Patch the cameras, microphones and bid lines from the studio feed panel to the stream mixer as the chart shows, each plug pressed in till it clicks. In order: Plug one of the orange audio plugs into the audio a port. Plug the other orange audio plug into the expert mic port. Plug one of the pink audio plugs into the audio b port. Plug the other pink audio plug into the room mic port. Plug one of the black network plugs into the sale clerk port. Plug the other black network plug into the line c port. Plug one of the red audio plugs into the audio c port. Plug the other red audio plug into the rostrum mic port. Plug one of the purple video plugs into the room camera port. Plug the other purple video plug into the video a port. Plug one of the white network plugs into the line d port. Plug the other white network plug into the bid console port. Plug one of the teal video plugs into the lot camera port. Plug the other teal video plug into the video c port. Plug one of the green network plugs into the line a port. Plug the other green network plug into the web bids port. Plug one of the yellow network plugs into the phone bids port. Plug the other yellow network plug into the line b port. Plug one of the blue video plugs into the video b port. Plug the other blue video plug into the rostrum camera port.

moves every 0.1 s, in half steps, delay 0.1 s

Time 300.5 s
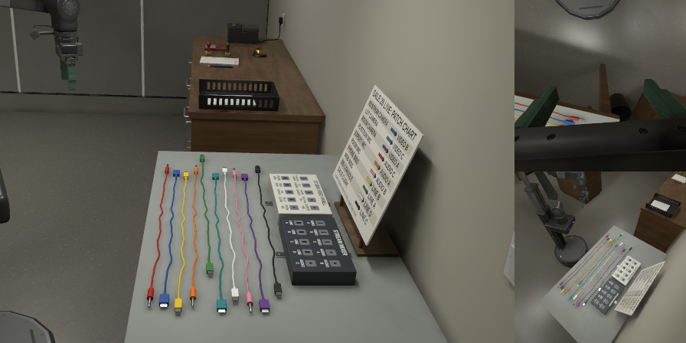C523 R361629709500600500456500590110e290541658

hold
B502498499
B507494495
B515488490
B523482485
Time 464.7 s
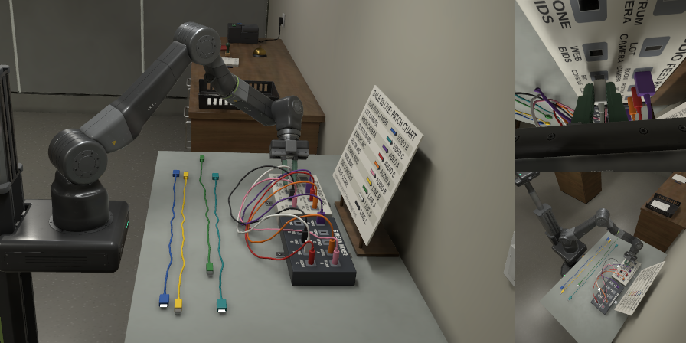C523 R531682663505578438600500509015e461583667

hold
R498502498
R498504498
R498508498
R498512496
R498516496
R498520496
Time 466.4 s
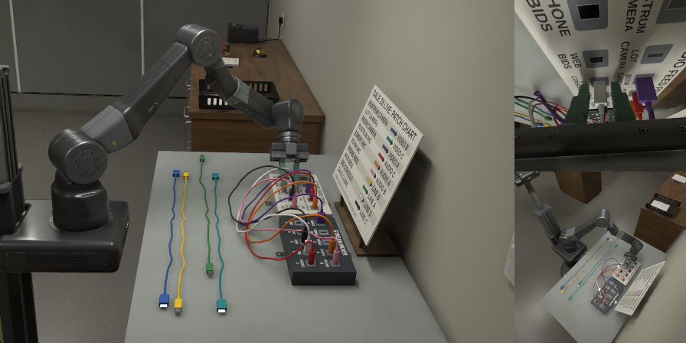C523 R531685663505579438600501509027e461584667

hold
R497486506
R497472516
R496446528510500501500
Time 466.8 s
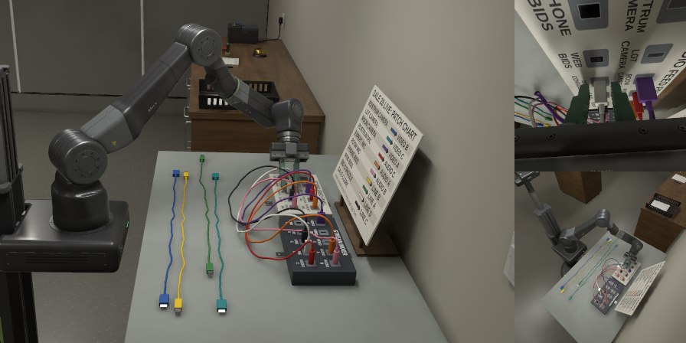C523 R531684664505579439600501509027e461584667

R495424536524500502500
R493406536538502503500
R489400533550502504503
R475414532556500505500
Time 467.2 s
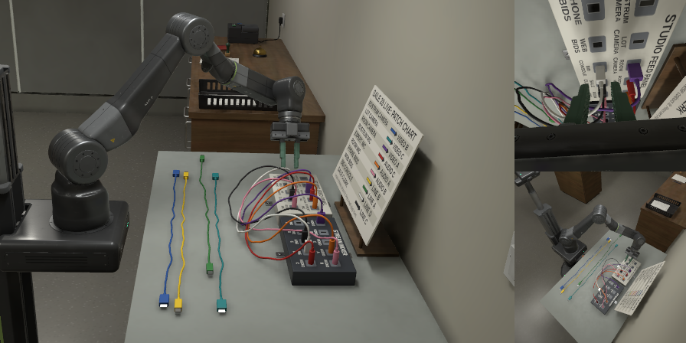C523 R530669671504588452600501509027e455575663

R455436530560500505500
R429468528564500505500
R410494524566500506500
R394514521568500508500
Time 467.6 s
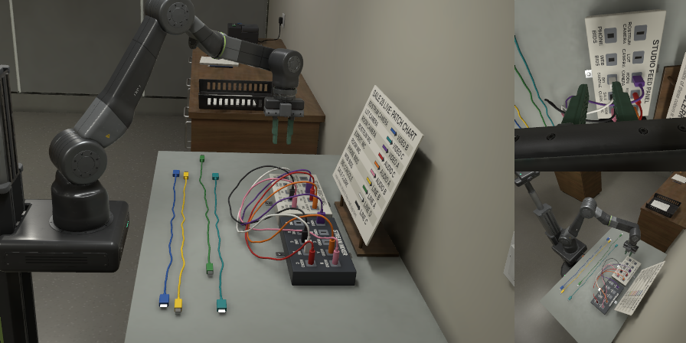C523 R521655678500600494600500509030e442559649

R384522520570502508500
R380524518572502508500
R380526516570500508500
R392530515562500507500
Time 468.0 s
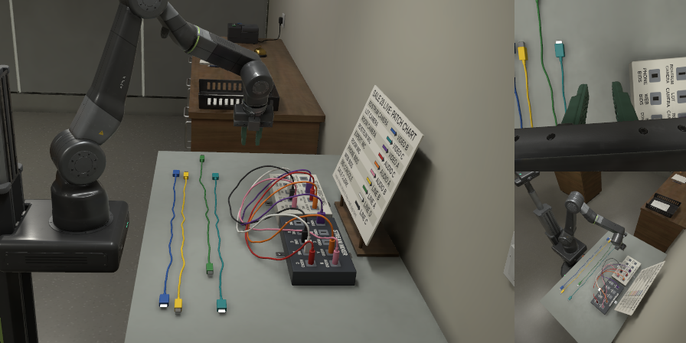C523 R497659683496590544600500509030e429549636

R410536514554500507500
R435550513540500503500
R457564510526500502500
R475572508512500503500
